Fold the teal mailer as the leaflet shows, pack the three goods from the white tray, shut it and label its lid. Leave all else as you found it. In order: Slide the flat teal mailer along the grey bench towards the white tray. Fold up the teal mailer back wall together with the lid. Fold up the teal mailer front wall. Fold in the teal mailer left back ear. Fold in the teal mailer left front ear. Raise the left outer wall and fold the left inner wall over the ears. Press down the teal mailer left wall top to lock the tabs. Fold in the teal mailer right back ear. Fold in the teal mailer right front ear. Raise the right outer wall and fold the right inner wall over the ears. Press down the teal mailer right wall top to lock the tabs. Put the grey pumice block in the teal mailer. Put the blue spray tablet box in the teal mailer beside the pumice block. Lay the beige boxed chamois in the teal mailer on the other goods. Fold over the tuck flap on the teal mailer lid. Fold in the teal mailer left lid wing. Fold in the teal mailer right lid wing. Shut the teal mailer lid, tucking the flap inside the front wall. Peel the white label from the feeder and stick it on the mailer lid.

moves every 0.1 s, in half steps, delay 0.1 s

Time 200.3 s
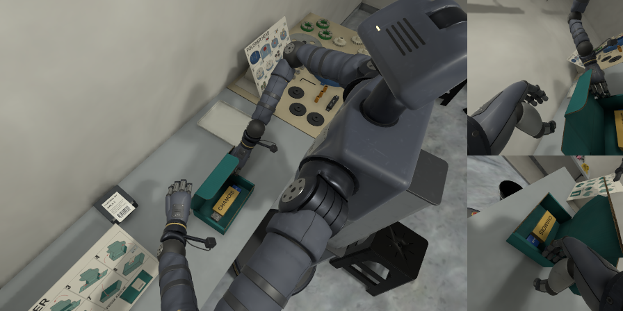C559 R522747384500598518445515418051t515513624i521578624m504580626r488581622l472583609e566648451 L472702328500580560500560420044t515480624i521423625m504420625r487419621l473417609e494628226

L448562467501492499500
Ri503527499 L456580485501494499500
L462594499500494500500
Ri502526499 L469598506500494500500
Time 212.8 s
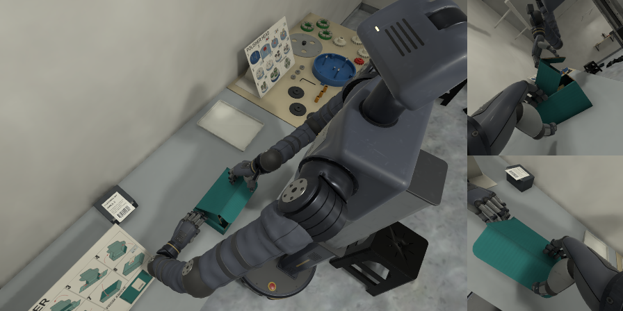C559 R522729353510598481416518550068t515506625i522587626m504589625r488588622l472591609e594697406 L482756321541572556462569439055t515487624i521419625m504416626r488422621l473417609e490675266

R494506497500500500500 Lm501531488r499483501
R481518485504508507500i499501500 Lm501532488
R465530472510516515500m500498500 Li499515499r498482501
R461538471513516524500 Lr498481501
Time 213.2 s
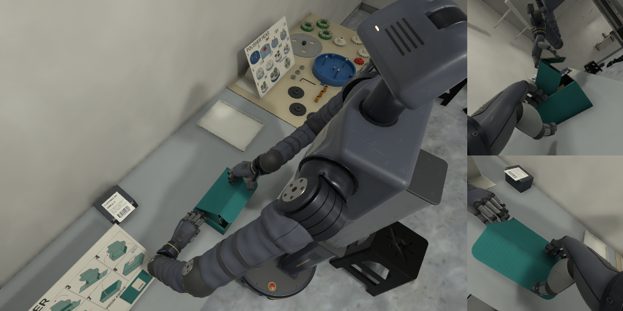C559 R521730353507598482416515553068t515506625i521588626m504589625r488588622l472591609e593698404 L482756321541572556462569439055t515487624i521419625m504416626r488423621l473417609e490675266

R466542478515510525500 Li499516499r498480501
R471544489515504525500
R479544496513500524500 Lr498479500
R490540499513498524500t502503500e507500501
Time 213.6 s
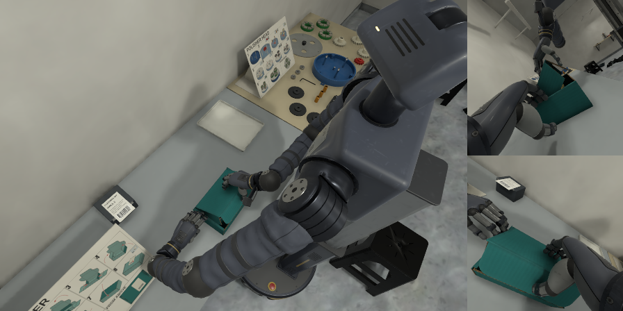C559 R514738348489599493420495560070t514503624i521588626m504588625r488588622l472591609e592699397 L482756321541572556462569439055t515487624i521419626m504416626r488422621l473417609e490675266

R501534496513500521500t502504500e510502501 Li499516498r497478500
R507524493504500504500t503505500 Lr497477500
R510514493491498486500
R506510494490498485500t502505501 Lr497476500
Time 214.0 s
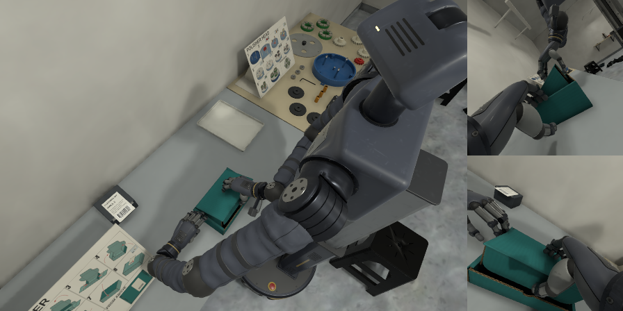C559 R514743348477597501421481559071t514503624i521588626m504590625r488589622l472591609e594699397 L482756321541572556462569439055t515487624i521419625m504416626r488422621l473417609e490675266

Rt501505500m500494500 Lr497475500
R500508497497500494500m500492500 Li499517498
Rt500505500m500491501 Lr497474499
Rt500505500m500489500r500498500
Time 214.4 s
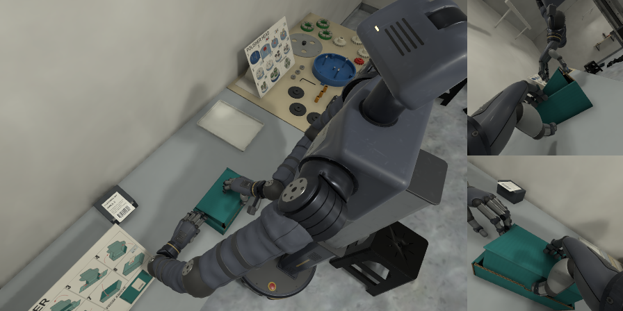C559 R515744347483598497420488559071t516505624i521589626m504594625r488590622l472591609e594699397 L482756321541572556462569439055t515487624i521419625m504416626r488422621l473417609e490675266

R499506499498500496500t500501501i500503500m500492501r500502500l500503499 Lr497473499
R503502497500498486500t500500501m500492500 Lr497472499
R507500493499494472500t500499501r500503500
R511498488496494466500t499497500 Lr496471499
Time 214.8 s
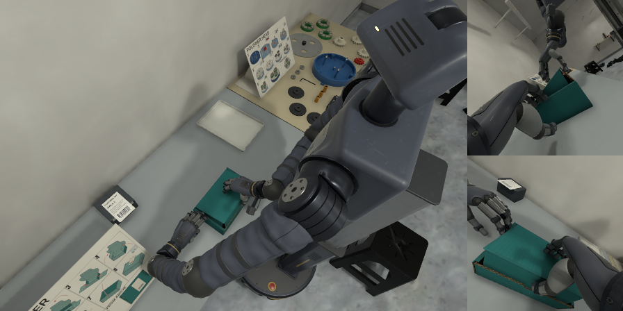C559 R515744347487599497420491559072t516505625i521591626m504594626r488591622l472593608e594699396 L482756321541572556462569439055t515487624i521419625m504416626r488422621l473417609e490675266

R514500488494494466500m500492500 Li499518498
R515504487489496468500 Lr496470498
R518510487485498472500m500495500
R517516488487500479500t500499500m500498500
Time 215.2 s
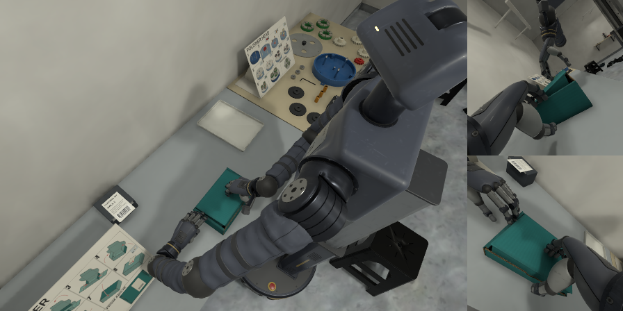C559 R520743344510599493418512556072t515503625i521591626m504588625r488592622l472593608e591699393 L482756321541572556462569439055t515487624i521419626m504415626r488422621l473417609e490675266

R515520490490500485500e501500499 Li499519497r496470498
R510524493m500503500 Lr496469498
R504524496498500496500m500505500
R500518497m500505500 Lr496469497
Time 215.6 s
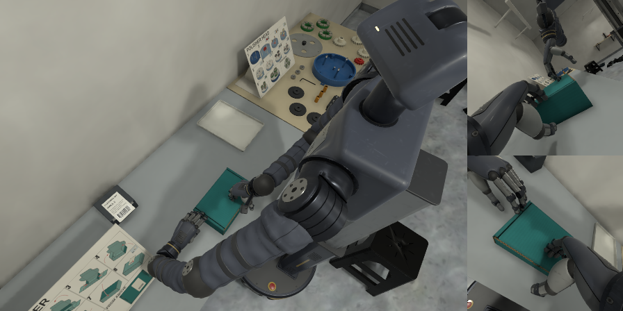C559 R524746341520597486420525554073t515502625i521593625m504587625r488592622l472593608e591699392 L482756321540572556462569438055t515487624i521419625m504415626r488422621l473417609e490675266

R501514499
Ri502498500m500502500 Li499520497r496468497
hold
R500510500t500502499i502495500m500496500r500496500l500496501 L497518497t500496500i500510499m501517495r498488502l500505500
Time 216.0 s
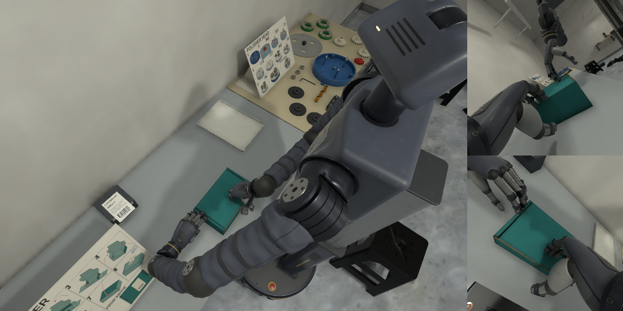C559 R524747341519597486420523555076t515502625i520593625m504591625r488592622l472593608e592699391 L482756321540572556462569438055t515487624i521419625m504415626r488421621l473417609e490675266

R500490500t500509499i501487500m500490500r500489500l500489502 L497496497t500495500i500503500m500506498r499500501
R500468503t500510500r500489500l500492501 L494474497496498504500i500501500m500503499r500503501l500505500
R496456507499490499500t500505500i500493500m500495500r500495500l500494500 L483460498500490503500t500499500m500502499r500501500l500501500
R497460511499482501500t500505500i500498500m500497500r500497500 L476460499504480504500t500492499i500504500m500501500r501504500l500501500
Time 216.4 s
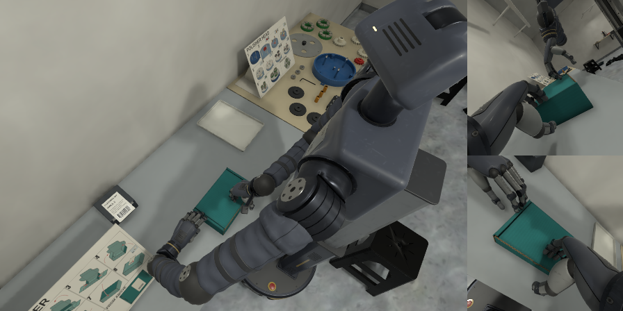C559 R524744341521597486420525554059t515508624i521583625m504583625r488583622l473584609e592700391 L482754321539574555462567437047t515483624i521421625m504420625r487421622l472422609e489671261

R500474520499474501500t500504500i500497501r500499500 L469472498507472504500t500491499i500506500
R499484527499468501500t501518498i499490499m500495499 L460484501510466504500t500499500i500505500m500505500
R496488530500464503500t500505500i500497500m500498500e494486558 L455492501510462504500m500504500
R496490530500464503500t500498500i500503500m500501500e493484560 L452494501510460504500m500504500
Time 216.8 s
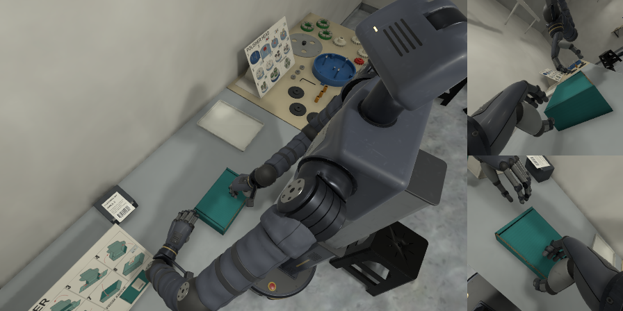C559 R524738345522597489411525539048t515516624i521578625m504580625r488581622l473583609e591698399 L475747321526572564472569434038t515476624i521426625m504421625r488425622l472423609e490667253

R498492528500464503500t499491501 L453494500510460504500
R499492527497464503500 L455494501510462504500
R501490528497464503500i500501500 L455494501510462504500
R499490530500464503500 L455494501510462504500e515508493
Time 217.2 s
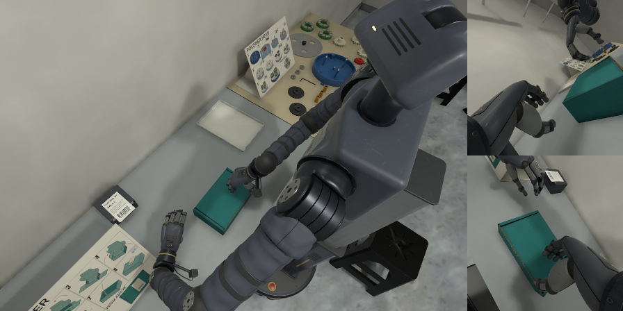C559 R523735351522597495403523513051t515514625i521580625m504580625r488581622l473583609e590695411 L464746322504567574490574433040t515481624i521426625m504425625r488425622l472423609e494668249

R498490528500464503500 L455496504510462504500e517510494
R499490527499464504500 L453496502510460504500e520514494
R499490527499464504500 L455494504510460504500
R501490528500464503500 L455492504510462504500
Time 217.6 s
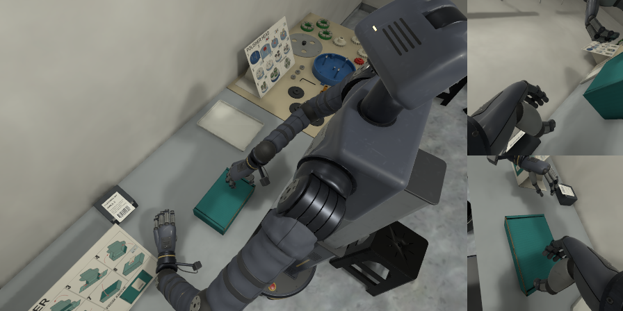C559 R523733358520598500403520486052t515513625i521580625m504580625r488581622l473583609e590690422 L453744322481561577507579439040t515481624i521426625m504425625r488425622l472423609e498670247

R501490528499464501500 L456494505510462504500
R499490530499464501500 L455494504510462504500
R496490530497464503500 L455494507510462504500
R498490528499464504500 L453494505509462505500
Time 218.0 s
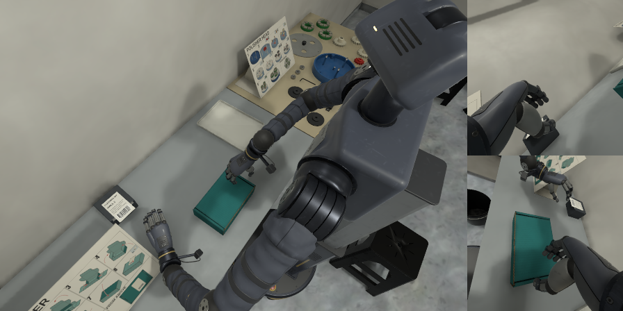C559 R523731364518598505410518461052t515513625i521580625m504580625r488581622l473583609e589684432 L442742323458555572521583449040t515481624i521426625m504425625r488425622l472423609e502674248

R499492530500466503500 L453496505510462504500
R501492528500466503500 L453494505510462504500
R501490528499464501500 L455494507510460504500
R501490528499464501500 L455494507510460504500
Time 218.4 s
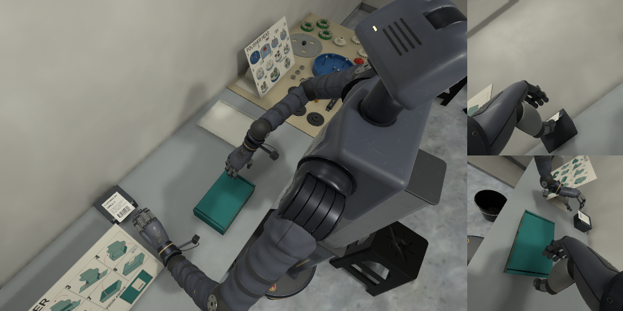C559 R522729370513599509423516438052t515513625i521580625m504580625r488581622l473583609e588677440 L431741324438549561531587462040t515481624i521426625m504425625r488425622l472423609e507681252

R499490530500464503500e491462533 L453494508509462503500
R499490527499466504500e492464528 L455492507507464504500
R499494518499480501500 L472496503506478503500
L493500502501492501500
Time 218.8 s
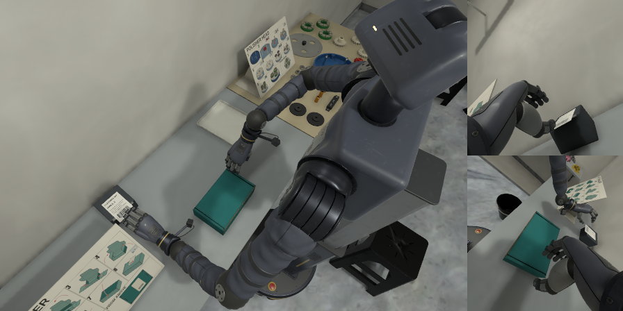C559 R522726376508599511442514420052t515513625i521580625m504580625r488581622l473583609e587670447 L420739325422543545537590478040t515481624i521426625m504425625r488425622l472423609e511688261

hold
R500500497500500500500
L500500500
hold
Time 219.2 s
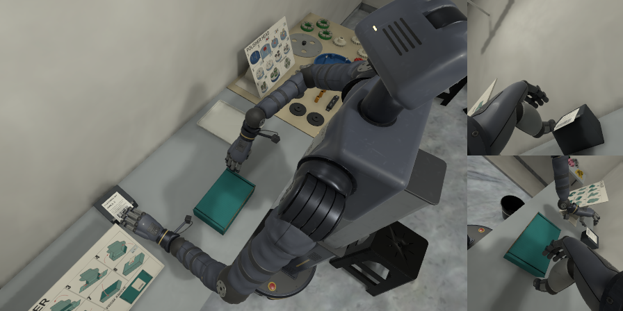C559 R522726377508599511444514418052t515513625i521580625m504580625r488581622l473583609e587669447 L419739325420542542537591480040t515481624i521426625m504425625r488425622l472423609e512689263

R500510500e500510500 L499510501e496508499
R500526500e500526500 L500526500e497524497
R500542500e500540500 L500540500e499538501
R500546500e501544499 L500546500e499544504
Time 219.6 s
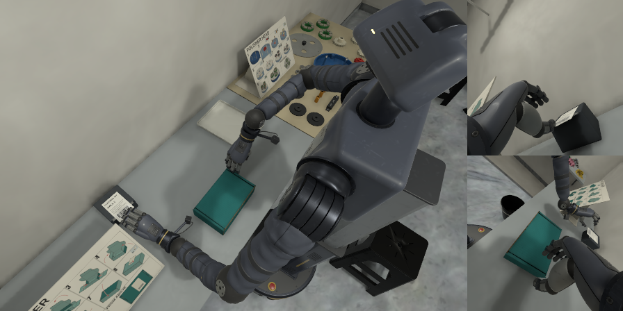C559 R522729377508599511444514418052t515513625i521580625m504580625r488581622l473583609e587672447 L419742325420543542537590480040t515481624i521426625m504425625r488425622l472423609e511691263

R500544500e500542500 L500544500e500542503
R500534500e499538501 L500534500e500540494
R500518500e499524501 L500518500e501524493
hold
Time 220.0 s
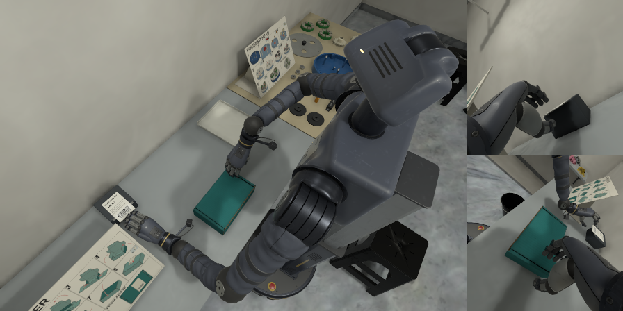C559 R522738377508599511444514418052t515513625i521580625m504580625r488581622l473583609e587681447 L419751325420542542537591480040t515481624i521426625m504425625r488425622l472423609e511700263

hold
hold
hold
L486500509t500498500i500502500m500502500r500503500l500503500
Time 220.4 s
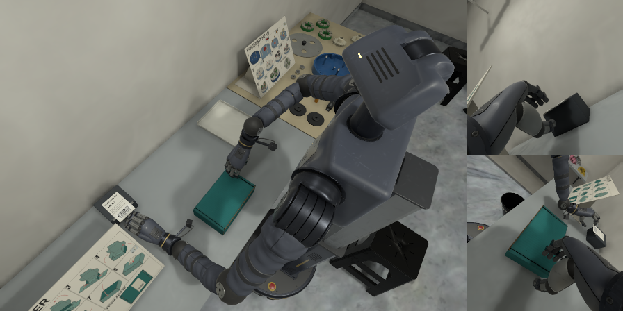C559 R522739377508599511444514418052t515513625i521580625m504580625r488581622l473583609e587681447 L419752325420543542537591480040t515481624i521426625m504425625r488425622l472423609e511701263

L472500518t500495500i500505500m500504500r500506500l500505500
L466500521m500504500l500505500
L469502518t500496500i500505500m500504500r500506500l500505500
L471502516t500496500i500505500m500504500r500506500l500505500
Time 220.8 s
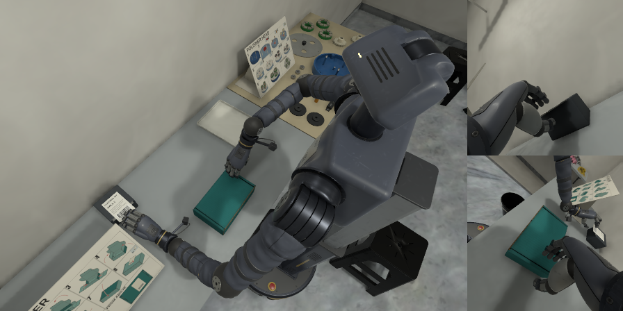C559 R522739377508599511444514418052t515513625i521580625m504580625r488581622l473583609e587682447 L414752328420542542537591480033t515477624i521430625m504428625r488430622l472427609e508701267

L473500516i500505500m500504500r500506500l500505500
L483498509t500496500i500505500m500504500r500506500l500505500
Lt500496500i500505500m500504500r500506500l500505500
Lt500496500i500505500m500504500r500506499l500505500
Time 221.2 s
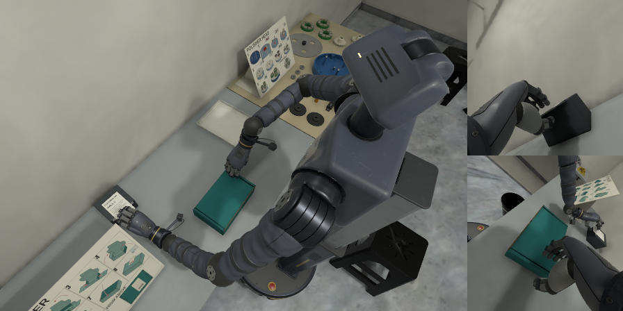C559 R522739377508599511444514418052t515513625i521580625m504580625r488581622l473583609e587682447 L409752331420542542537591480024t515473624i521435625m504433625r488437622l472433609e504701273

Lt500496500i500505500m500504500r500506499l500505500
Lt500496500i500505500m500504500r500506500l500505500
Lt500496500i500505500m500504500l500505500
Lt500496500i500505500m500504500r500505500l500505500
